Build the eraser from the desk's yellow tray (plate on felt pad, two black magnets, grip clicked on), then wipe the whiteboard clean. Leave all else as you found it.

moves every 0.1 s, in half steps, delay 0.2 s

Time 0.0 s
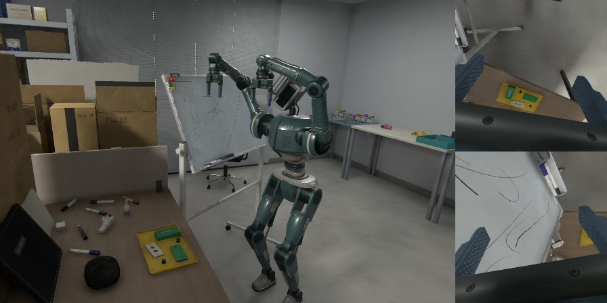C516 R480543700500600500560500420110e527523747 L545544633500600500560500420110e606517600

hold
R500494500 L500494500
R500482500e500482500 L500482500e500482500
R500464500e500464500 L500466500e500464500
R500452500e500454497 L500452500e498454501
R500448500e501454494 L500446500e498456504
R500454500e500456497 L500454500e498458501
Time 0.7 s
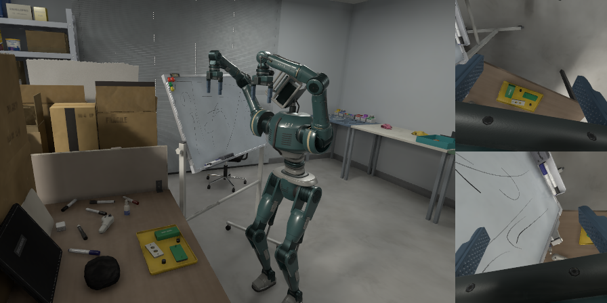C516 R480538700500600500560500420110e527520747 L545538633500600500560500420110e606513600

R500458500e500458500 L500458500e500458500
R500460500e498460501 L500460500e502458499
R500468500e499462506 L500468500e502458496
R500482500e500472507 L500482500e504470495
hold
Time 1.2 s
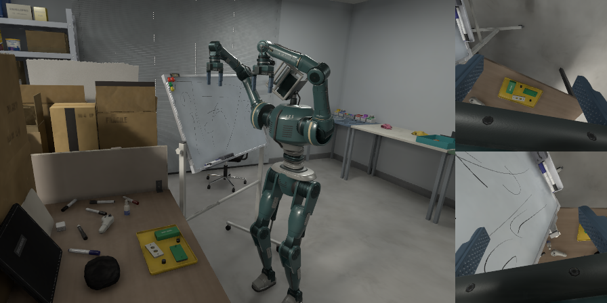C516 R480526700500600500560500420110e527508746 L545526633500600500560500420110e606502601

hold
hold
hold
hold
L500500500 B503502500
B509506501
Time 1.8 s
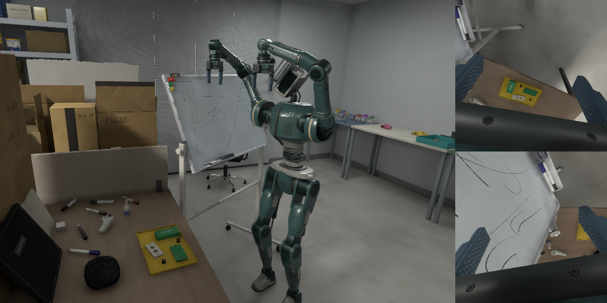C516 R480525700500600500560500420110e527504747 L545525633500600500560500420110e606498600

B516511502
B524516503
B531520504
B537524505
B542528505
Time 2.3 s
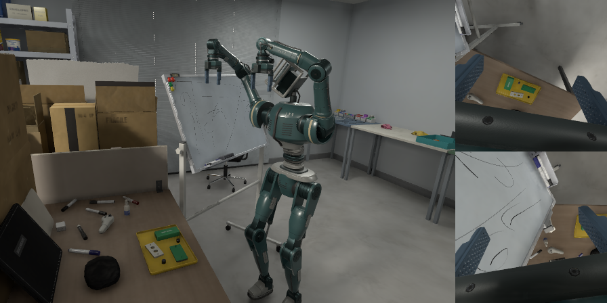C516 R477524691500600500560500420110e525504740 L543525625500600500561500420110e604498593

B547532505
B552535506
B555536507
B556537507
B557539507
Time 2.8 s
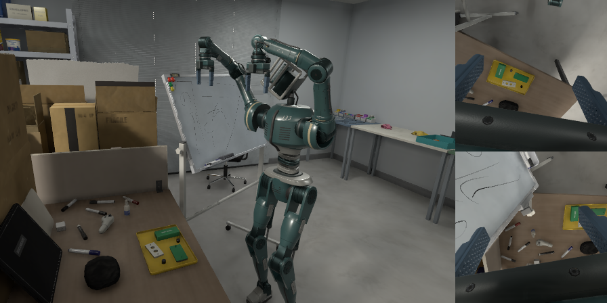C516 R468524660500600500562500421110e514504712 L534525595500600500562500422110e597498567

B557538507
B557538507
B554536507
B552535506
B548532506
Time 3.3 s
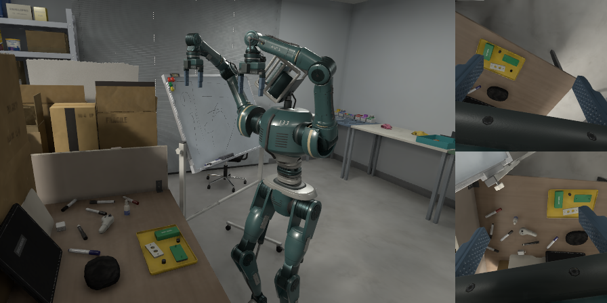C516 R456525622500600500564500423110e502504675 L525525559500600500564500423110e588498532

B543529505
B538525505
B532521504
B525517503
B518512502
